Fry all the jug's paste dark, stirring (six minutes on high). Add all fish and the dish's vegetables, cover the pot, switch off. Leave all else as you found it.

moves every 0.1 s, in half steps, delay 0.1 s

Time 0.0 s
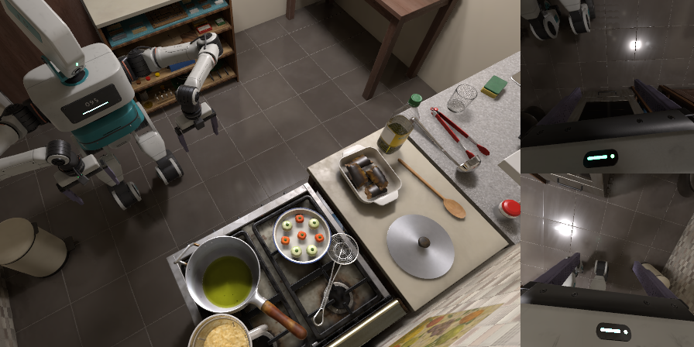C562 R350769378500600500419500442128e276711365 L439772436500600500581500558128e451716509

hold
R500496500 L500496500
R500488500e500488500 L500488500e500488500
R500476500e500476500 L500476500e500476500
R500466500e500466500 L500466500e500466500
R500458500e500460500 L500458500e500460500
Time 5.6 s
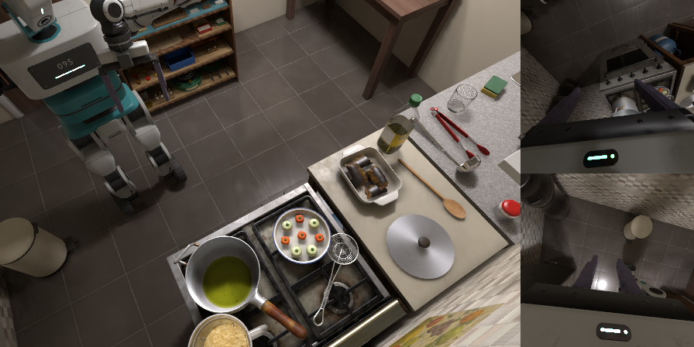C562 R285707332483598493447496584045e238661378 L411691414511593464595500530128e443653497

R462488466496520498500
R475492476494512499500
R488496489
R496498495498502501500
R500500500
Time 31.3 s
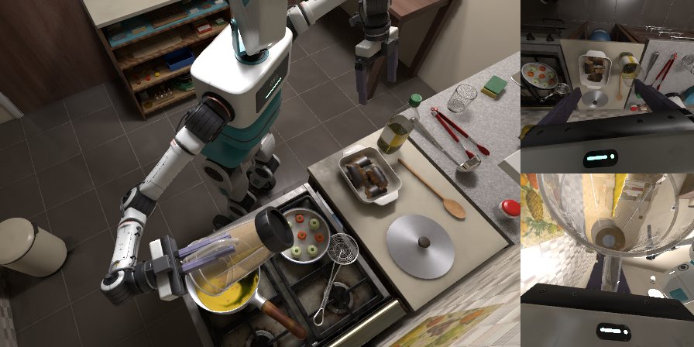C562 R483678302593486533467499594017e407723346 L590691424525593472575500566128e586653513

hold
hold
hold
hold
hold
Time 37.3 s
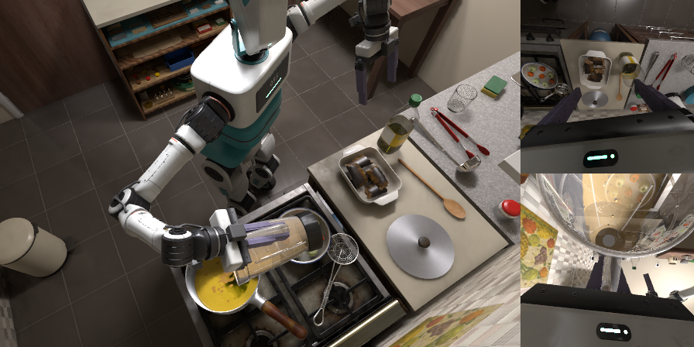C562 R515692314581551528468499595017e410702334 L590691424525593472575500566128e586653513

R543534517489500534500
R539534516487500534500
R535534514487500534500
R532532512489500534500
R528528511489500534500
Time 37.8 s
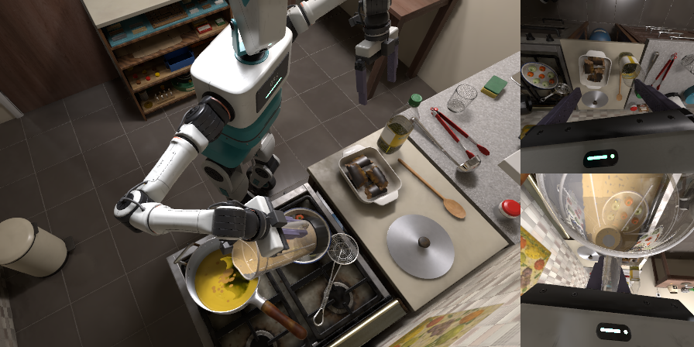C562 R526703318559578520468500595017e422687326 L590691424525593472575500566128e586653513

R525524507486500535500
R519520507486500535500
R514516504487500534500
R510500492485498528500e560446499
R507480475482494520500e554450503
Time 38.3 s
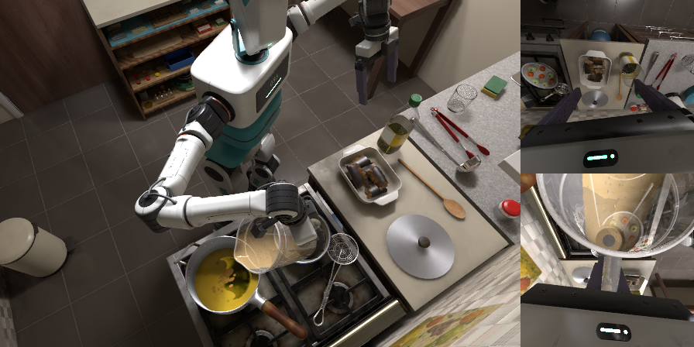C562 R532709320530595509468501595017e440673321 L590691424525593472575500566128e586653513

R504450449475488511500
R501432426471486502500
R493428411469488501500
R481438403469490505500
R468456397468494512500
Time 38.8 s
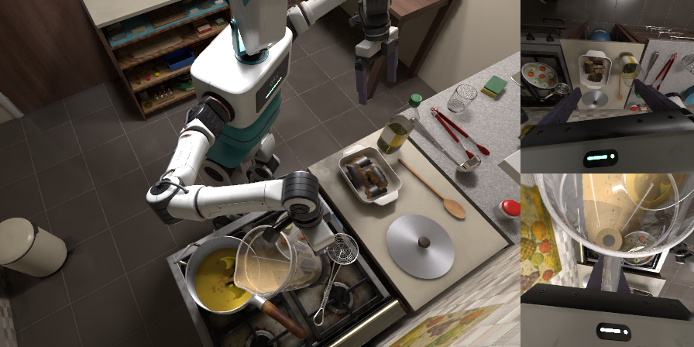C562 R532696304523597490458519589017e450663322 L590691424525593472575500566128e586653513

R458474395469500514500e504484506
R446498398471506520500e498492504
R436518404477510522500e496504498
R431540415482512525500e496512494
R431556426487512527500
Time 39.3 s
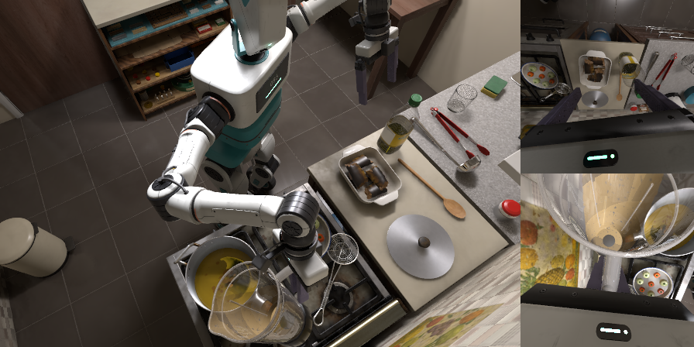C562 R518693274505593464455534583017e451661323 L590691424525593472575500566128e586653513

R433570440494512528500
R437578451499512526500
R441584462504510526500
R444588470508508526500
R448594478512506526500
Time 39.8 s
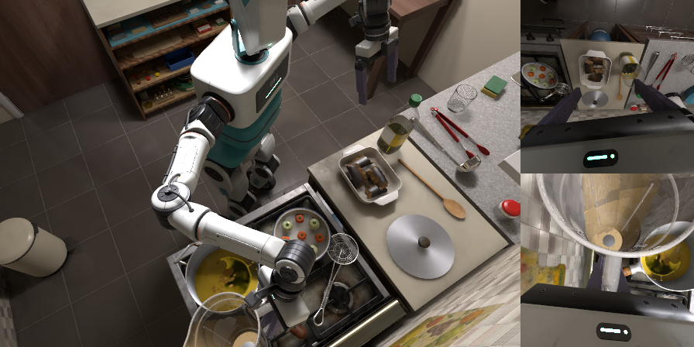C562 R501715260479591464456524587017e450667321 L590691424525593472575500566128e586653513

R454596485515504525500
R464592492516504523500
R470586497514502517500e534520494
R482572501508500510500
R493554501502500505500
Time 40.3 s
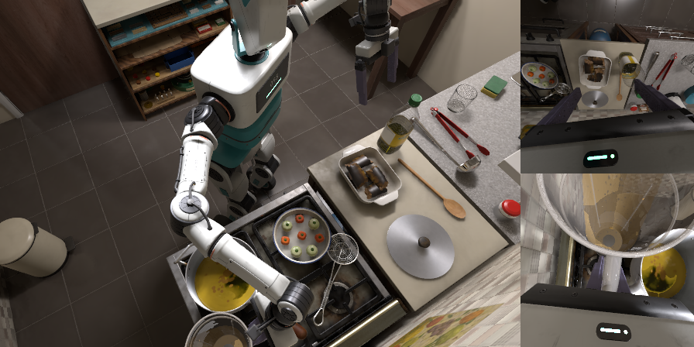C562 R490741256461590479457502590017e458674318 L590691424525593472575500566128e586653513

R499538502
R502526501
R500516500
R499510502499500502528
hold
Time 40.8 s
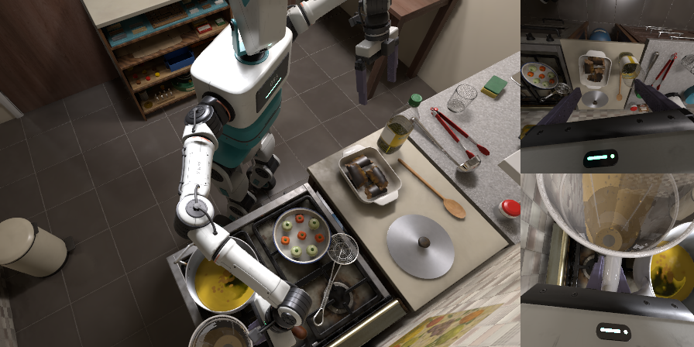C562 R490750257460589480457501590017e460678318 L590691424525593472575500566128e586653513

R498508499
hold
hold
hold
hold
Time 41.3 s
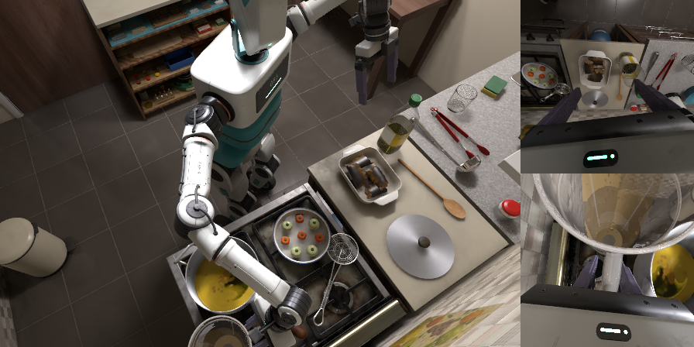C562 R490751256460589479457501590045e460678318 L590691424525593472575500566128e586653513

hold
hold
hold
hold
hold
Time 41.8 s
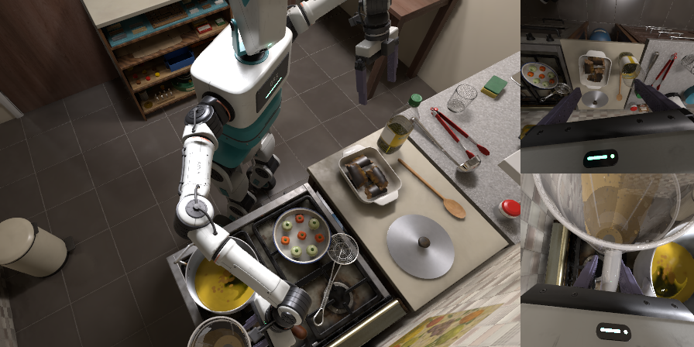C562 R490751257460589479457501590045e459678318 L590691424525593472575500566128e586653513

R507486503
R515470507
R523452513
R528438515
R535422519
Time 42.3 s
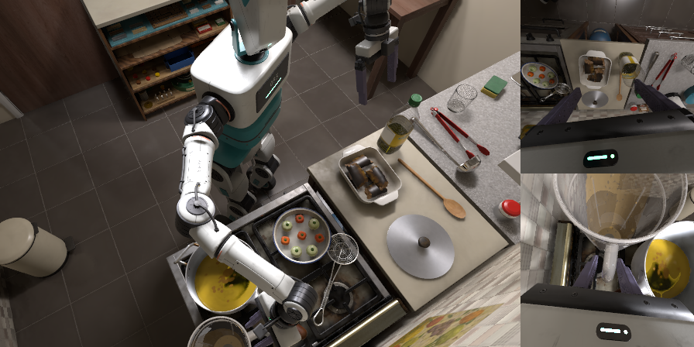C562 R493743258460589479457502590045e460676318 L590691424525593472575500566128e586653513

R540410523
R539410531500496500500
R532420541503490499500
R517438559504480495500
R508454574506472492500e438478505
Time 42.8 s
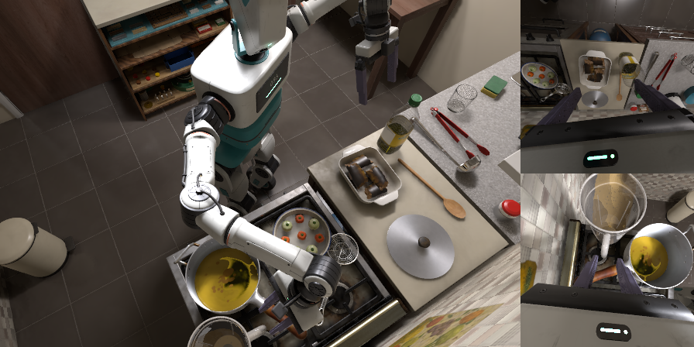C562 R503720267462590478451501587045e465667320 L590691424525593472575500566128e586653513

R501462584509468491500
R499464588510466492500
R500470577508470493500
R499476565507474494500
R500482548506482496500
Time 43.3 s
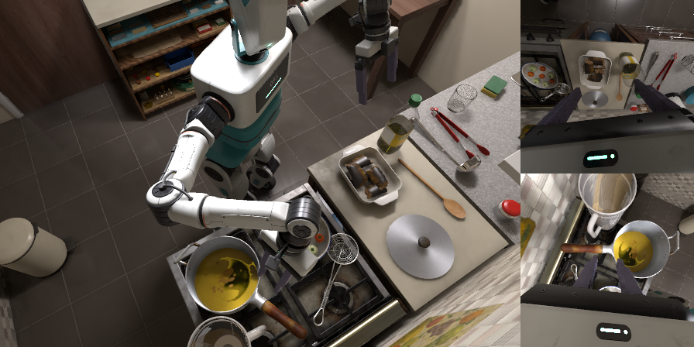C562 R503710289477594474428502569045e448665321 L590691424525593472575500566128e586653513

R500488533506488496500
R500496515
R500500504
hold
hold
